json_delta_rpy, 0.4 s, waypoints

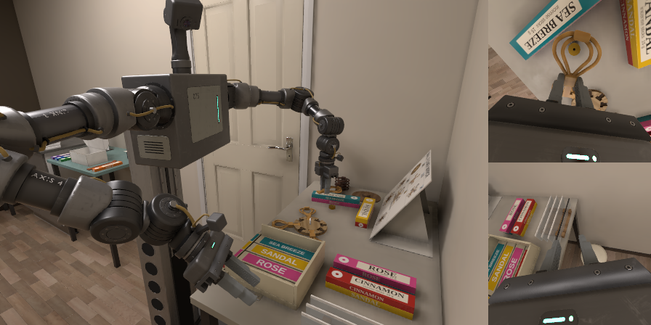R 434 -417 1049, 76 14 -64, 18 -98 0, 36. L 500 349 941, 0 0 -100, 63 -78 0, 21. Base. Camera 584 -794 1423, -36 88 -30, 93 37 -4

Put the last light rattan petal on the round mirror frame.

{"right": {"position": {"x": 0.2, "y": -0.2, "z": -0.3}}, "left": {"position": {"x": 29.9, "y": -114.4, "z": -8.1}, "rotation": {"roll": 0.0, "pitch": -0.3, "yaw": -18.5}, "grip": 0.12}}
